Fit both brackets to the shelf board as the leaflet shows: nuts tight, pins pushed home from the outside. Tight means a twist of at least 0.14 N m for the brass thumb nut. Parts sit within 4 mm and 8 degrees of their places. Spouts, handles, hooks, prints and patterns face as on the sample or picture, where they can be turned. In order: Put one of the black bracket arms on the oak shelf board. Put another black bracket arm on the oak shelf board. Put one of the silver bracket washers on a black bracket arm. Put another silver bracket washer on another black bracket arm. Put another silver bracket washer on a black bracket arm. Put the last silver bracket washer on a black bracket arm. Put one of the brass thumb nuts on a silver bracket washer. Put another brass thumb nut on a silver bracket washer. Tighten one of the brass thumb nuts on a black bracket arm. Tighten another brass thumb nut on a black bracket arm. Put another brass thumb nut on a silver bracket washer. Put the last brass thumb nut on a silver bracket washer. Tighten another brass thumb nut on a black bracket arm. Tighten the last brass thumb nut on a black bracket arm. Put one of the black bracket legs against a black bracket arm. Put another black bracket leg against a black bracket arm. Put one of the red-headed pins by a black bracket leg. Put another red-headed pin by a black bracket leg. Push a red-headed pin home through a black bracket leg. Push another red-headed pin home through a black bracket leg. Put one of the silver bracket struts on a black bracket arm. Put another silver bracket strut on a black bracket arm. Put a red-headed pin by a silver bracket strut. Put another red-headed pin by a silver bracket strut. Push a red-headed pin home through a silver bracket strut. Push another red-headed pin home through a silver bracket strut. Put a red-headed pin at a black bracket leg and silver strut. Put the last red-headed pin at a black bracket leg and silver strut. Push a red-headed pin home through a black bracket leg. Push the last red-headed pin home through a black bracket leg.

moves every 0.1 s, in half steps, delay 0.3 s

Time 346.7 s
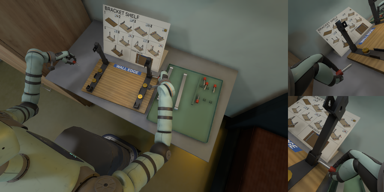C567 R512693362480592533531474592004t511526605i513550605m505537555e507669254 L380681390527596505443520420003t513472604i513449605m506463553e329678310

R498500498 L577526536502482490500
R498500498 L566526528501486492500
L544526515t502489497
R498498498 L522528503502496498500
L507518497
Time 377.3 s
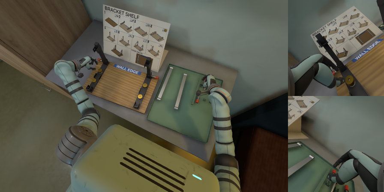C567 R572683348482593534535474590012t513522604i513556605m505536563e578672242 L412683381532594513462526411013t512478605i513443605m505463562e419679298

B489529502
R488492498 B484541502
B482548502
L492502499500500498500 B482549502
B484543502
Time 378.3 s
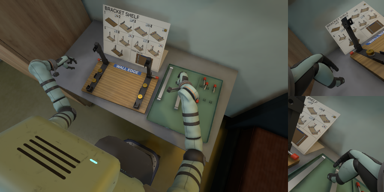C567 R537683353483593533534474590012t513522604i513556605m505536563e546672247 L377683384533593514463526411013t512478605i513443605m505463562e386679301

hold
hold
hold
hold
hold
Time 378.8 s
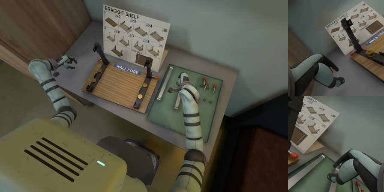C567 R538683353482593533534474590012t513522604i513556605m505536563e545672247 L378683384532594514463526411013t512478605i513443605m505463562e385679301

R478506501 L526504512
R448516508 L550516528
R427524513500502498500e467506515 L569522539
R419528514e475500518 L578526542500500498500
R424524510500502498500e485494520 L579524540
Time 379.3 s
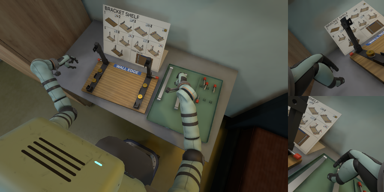C567 R534684353482593533534474590012t513522604i513556605m505536563e543673247 L381684386532594514463526411013t512478605i513443605m505463562e386679302

R436520508e493490521 L571520537
R455514505e497488518 L555514527
R469508503e498490514 L536508516
R484504500498500500500e502492510 L519502507500500500500
R494500497e507492507 L508498503
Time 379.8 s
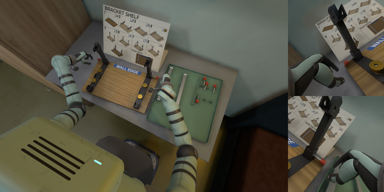C567 R515692357485593533535473590012t513522604i513556605m505536563e537673252 L401691398533593513463526411013t512478605i513443605m505463562e398678306

R498496498e507494505
Re504496503
hold
hold
hold
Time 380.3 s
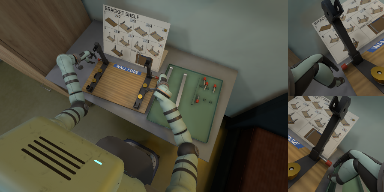C567 R511693358485593533535474590012t513522604i513556605m505536563e538671254 L404693400533593513463526411013t512478605i513443605m505463562e401677308

R498504500 L507504493
R493510503 L516510490
R487506504 L518506491
R485500504e498490512 L518500491
R481496505e502486514 L518496491
R477494505e498486516 L522496489
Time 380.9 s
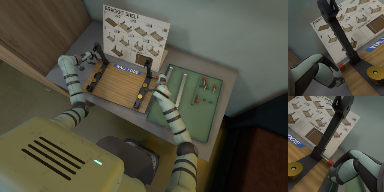C567 R510695358485593533535474590012t513522604i513556605m505536563e537671254 L406695399533593513463526411013t512478605i513443605m505463562e402678307

R475496504e492492515 L524496488i501501500
R473496506i501499500e486494514 L522494487
R473494506e484496514 L520496487
R475494506 L520496489e501504492
R481496503 L515496492i501502500e491504493
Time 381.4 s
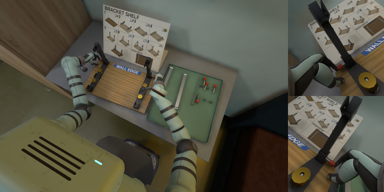C567 R506695360485593532535474590012t513522604i512558605m505536563e536669257 L411695397533593513463526411013t512478605i512442605m505463562e405680304

R486494500 L513496494e490502497
R488496500502498502500 Le496502497
Li502503499
Li502504499
hold
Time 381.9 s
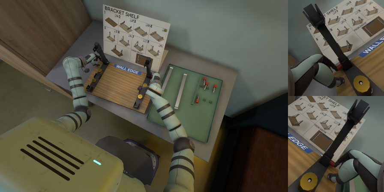C567 R502695361486594532536474590012t513522604i512557605m505536563e533669259 L413695396532594514464525410013t512478605i512441606m505463562e404681302

Ri502499501
hold
Li502505499
R488496500
R492494499 L509494495
R512488490e521494497 L494486499i502506499
R538482478500498500500e543492484 L479474505502502500500
R566482453500496498500e564498463 L477452505i502504500
R577486435499490496500i500500499 L486430502502504502500i499498501
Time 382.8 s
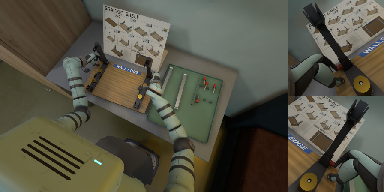C567 R503694361485593533536474590012t513522604i513557606m505536563e533669259 L413694396533594513464525410013t512478605i512442605m505463562e404681302

R580490425499488496500i499501499 L496416499502506502500i499496501
R581490423499486494500 L505412497502506502500
R581490423499486494500i499501500 L507412495502508502500i499498500e496472536
R580492425499486496500 L505412495502508502500e496468538
R580492425497486495500 L505412495502506502500e492466537
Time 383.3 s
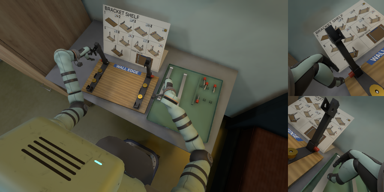C567 R521691347486594532529473592012t513522604i514556605m505536563e550669247 L409679397532594514461526412012t512478605i513444605m505463562e400677308

R580490425497486493500 L507412495502506502500e492462539
R571490432499486494500 L509412493502508502500e492458539
R553490445499484494500 L511412492502508502500e492456537
R506492489497480493500 L520418487502508502500e495460534
R457496532495478493500 L533428481502510502500e500466528
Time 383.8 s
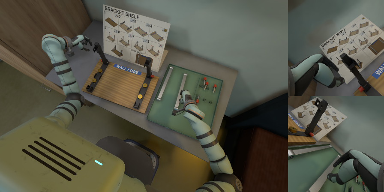C567 R543690327488595529515473595012t513522604i513557605m505536563e570661225 L411655396530594513455526415012t512478605i513443605m505463562e398669317

R428496558497482493500 L550448475502510502500e509480518
R419496566499486494500 L563468469502510502500e519494507
R417496568499486496500 L569492462502510502500e525510494
R415494564499486496500 L567516462502510502500e531524483
R415494550499484494500 L556540468502510502500e535536473
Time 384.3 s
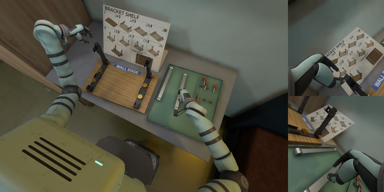C567 R536689331489596524496475597012t513522604i513557605m505536563e573655228 L421638392528595512447526419012t512478605i513443605m505463562e397660325

R423496529499480494500 L542560476502510502500e532544462
R462496474497478493500 L529574484502510502500e527546458
R504496420497480493500 L518578489502508502500e521542455
R526496395499482496500 L512578488502508502500e515538456
R535496392498486498500 L510574489502508502500e512532459
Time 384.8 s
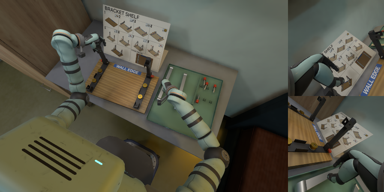C567 R515689344491597521479478595012t513522604i513557605m505536563e562656249 L436648384526596512439526425012t512478605i513443605m505463562e405667319

R536498396498488498500 L507566495500506502500
R532498408496488497500 L505552497500504502500
R525498429496490497500 L502536498
R518498448498492500500 L500522498
R511498469498496500500 L500510498
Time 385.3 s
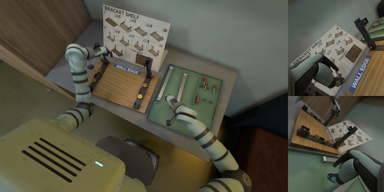C567 R522689317492598519465480592012t513522604i513557605m505536563e574652229 L439668383525596510433525430012t512478605i513443605m505463562e408677308

R504498486 L500502498502502500500
R501498494
L498498498500500500500
hold
hold
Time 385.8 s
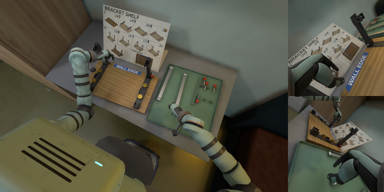C567 R526689308492598517461482590012t513522604i513557605m505536563e579647219 L439673382525596511432525431012t512478605i513443605m505463562e408679305

hold
hold
L498498500
R496498499 L496498499
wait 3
Lt500501500i500498500m500500501
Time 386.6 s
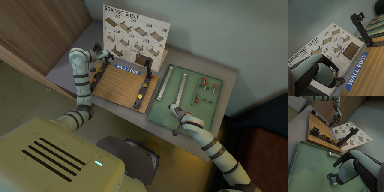C567 R526689308492598516461482590012t513522604i513557605m505536563e579647219 L439674383525596511433525431012t512478605i513443605m505463562e408679305

Lt500508501i500490502m499500510
Lt500519501i500479501m498492527
Lt500527500i503476500m497468540
Lt501523498i504479497m498450532
Lt500517497i505486497m500455516
Lt500508498m501477503
Lm501490499
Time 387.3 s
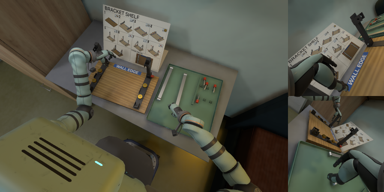C567 R526689308492598516461482590012t513522604i513557605m505536563e579648219 L439674383525596511433525431052t512499606i514421607m503448597e408680305

hold
Rt500499500i500501500
Rt500492502i500509502m500501510
Rt500481502i500519502m499508527
Rt500474500i503527499m498532539
Rt500478498i502520498m497550532
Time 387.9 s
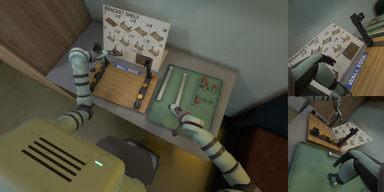C567 R526689308492598516461482590012t513522604i513557605m505536563e579648219 L439674383525596511433525431081t512511603i518411604m503411605e408680305

Rt500484497i504514497m500545516
Rm500526503
Rm501510499
hold
Rm500502500
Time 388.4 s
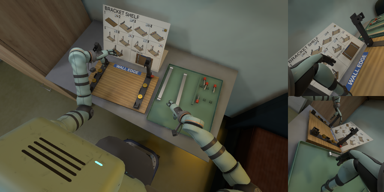C567 R526689308492598516461482590076t513494605i516586605m503579606e579648219 L439674383525596511433525431081t512511603i518411604m504411605e408680305

B503497500
B513489500
B523481499
B527477499
B523481499
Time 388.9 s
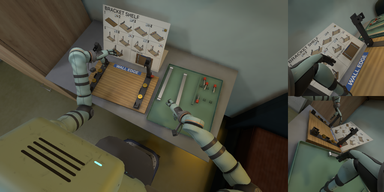C567 R526688308493598517461482590080t513490603i517589604m503590605e580648219 L439674383525596511433525431081t512511603i518411604m504411605e409680305

B512490500
hold
hold
hold
hold
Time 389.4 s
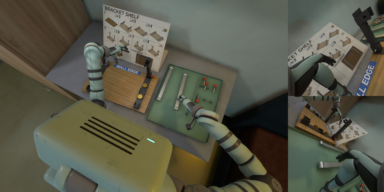C567 R542690314491598516461482590080t513490603i517589604m503590605e593648224 L455674389524597510432524431081t512511603i518411604m504411605e422680310

hold
hold
hold
hold
hold
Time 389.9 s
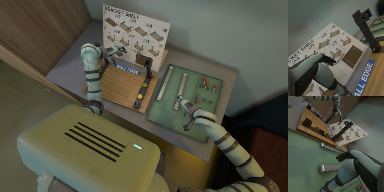C567 R540689314492598516461482590080t513490603i517589604m503590605e593648224 L453674388525596510432525431081t512511603i518411604m504411605e422679310

L507468495502506502500t500498500i500506501m500503500
L520436491501510504500t500492501i500512501m500509500
L526414488501514504500t500487501i500515501m500513500
L527402484501518504500t500485501i500513500m500513500e501454557
L531398481501518504500t500487500i500512500m500513500e503448559
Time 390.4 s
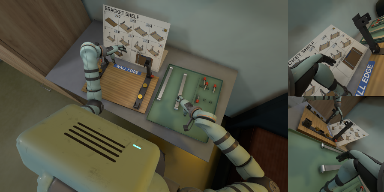C567 R539689313492598517461482590080t513490603i517589604m503590605e593648224 L454669387524596510430525433081t513509603i518414605m504412605e422679312

L538402478503520505500t500488500i500512500m500512500e499442557
L553416470503522507500t500488500i500505500m500512500e505444547
L568432464501522506500t500495500i500505500m500505500e518450539
L579454458501524506500t500497500i500503500m500505500e533464525
L588474453501524506500t500497500e545478513
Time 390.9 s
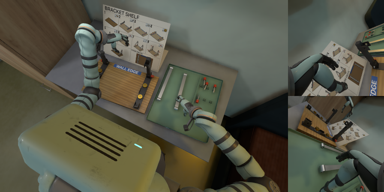C567 R539689313492598517461482590080t513490603i517589604m503590605e593648224 L463644383520597509419522446044t513490604i518435605m504432605e421666326

L592488452501522504500t500495500i500503500m500502500e554486502
L593494450499522504500t500499500i500501500e559490497
L591496449499522504500t500496500i500503500m500502500e562488493
L590496451501522504500t500501500i500499500m500500501e564488490
L590496451501522504500t501500500i500499500e567484486
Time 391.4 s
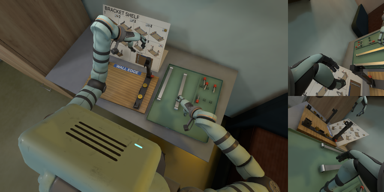C567 R539689313492598516461482590080t513490603i517589604m503590605e593648224 L487636371515599506408516465032t513483605i518439605m504438605e429657332

L593496450501522504500t500501500m500499500e556478492
L591498449501524504500e545472499
L589504451501524504500e536470502
L584520454501522504500e531474499
L579538458499524504500e523480497
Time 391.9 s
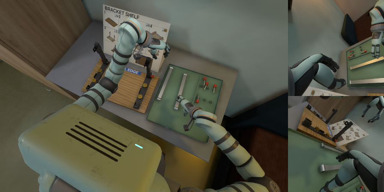C567 R539689313492598516461482590080t513490603i517589604m503590605e593647224 L513636358511599504402511485032t513483605i518439605m504439606e446652331

L564562465499524504500e508492501
L546580477499522504500e501508496
L531592484498520502500e498520490
L520596487498518502500e496524489
L516600488500518502500e495518493
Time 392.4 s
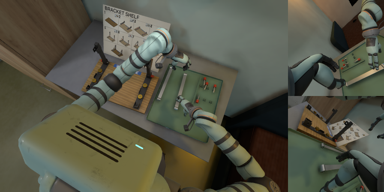C567 R539689313492598517461482590080t513490603i517589604m503590605e593648224 L534647347505600502400505508032t513483605i518439605m504438605e453646331

L518600489499518504500e499510494
L518592491499516504500e507506491
L513582492500514502500
L509562493500512500500
L507540493500508500500
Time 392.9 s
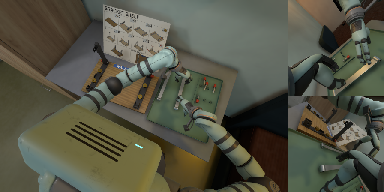C567 R539689313492598517461482590080t513490603i517589604m503590605e593647224 L541675344501600500403501525032t513483605i518439605m504438605e452650329

L501522496
L498508498500502500500
hold
hold
hold
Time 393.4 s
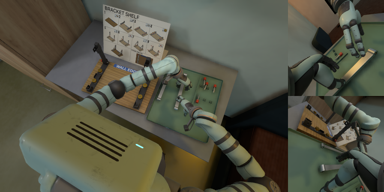C567 R539689313492598517461482590080t513490603i517589604m503590605e593648224 L543688343500600500405500533032t513483605i518439605m504438605e455653325

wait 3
L498514500
L498532500500498500500
L498536500
L498530500
L498522498
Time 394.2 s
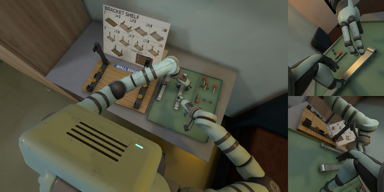C567 R539689313492598517461482590080t513490603i517589604m503590605e593648224 L544691343500600500406500533032t513483605i518439605m504438605e456653325

L496516497
L496510499
hold
hold
Lt500497500i500503500m500503500
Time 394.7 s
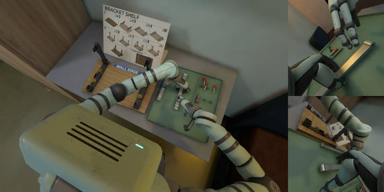C567 R539689313492598517461482590080t513490603i517589604m503590605e593648224 L544699343500600500405500532032t513483605i518439605m504438605e456656322

Lt500495500i500505500m500505500
Lt500495500i500505500
Lt500495500i500505500m500505500
Lt500495500i500505500m500505500
Li500505500m500505500
Lt500496500i500505500m500505500
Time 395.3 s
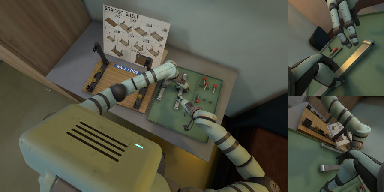C567 R539689313492598517461482590080t513490603i517589604m503590605e593648224 L544699343500600500405500532023t513478605i518443605m504443605e457656322

Lt500496499i500502499m500501499
Lt501490497i500504498m500501499
Lt501485495i499507497m500503498
hold
Li499509497m500506498
Li500510497
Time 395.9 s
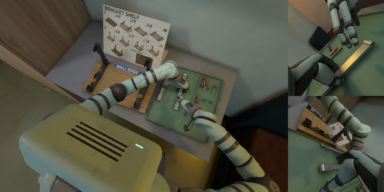C567 R539689313492598517461482590080t513490603i517589604m503590605e593648224 L544699343500600500405500532016t513475605i518447605m504446605e457656322

hold
hold
R514496502500496498500t500505501i500495501m500494500 L498472498
R532496503498492498500t500510501i500489501m500489500 L496444499
R546496505498488498500t500513501i500488501m500488500 L490420502502500498500
R554498506497484495500t500512500i500488500m500488500 L485404504504500499500
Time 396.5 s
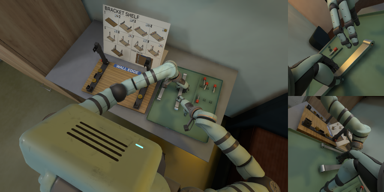C567 R540689313492598516460482590080t513490603i517589604m503590605e593648224 L544699343500600500405500532015t513475604i518447605m503447605e457656322

R557496513497482495500t500511500i500489500m500488500 L481396505507502497500e482462536
R552496518497480495500t500512500i500489500m500488500 L479394507507502497500e482456538
R537496524497480493500t500512500i500489500m500488500 L476394509507500497500e485452534
R517496531497478493500t500506500i500498500m500499500 L474394508507500497500e485446534
R494496540497478495500t500499500i500498500m500498500 L468396511507502497500e479446533
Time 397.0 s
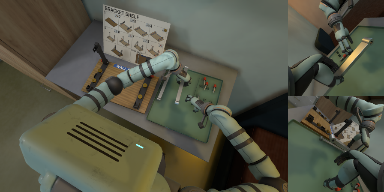C567 R554689316493599513448485584051t513507605i517571606m503571605e596638224 L541675344502600504406500533015t513475604i518447605m503447605e453650329

R475496543497478495500t500502500i500497500m500497500 L457406518507502497500
R460494547497480495500t500507499i500493499m500496499 L439422527509500497500
R452494547497482495500t500502500i500497500m500498500 L422440534509500495500
R449496545497482495500t500505499i500496499m500498499 L409464541509502495500
R447496542498482498500t500499500i500502500m500499500 L404484544509502497500
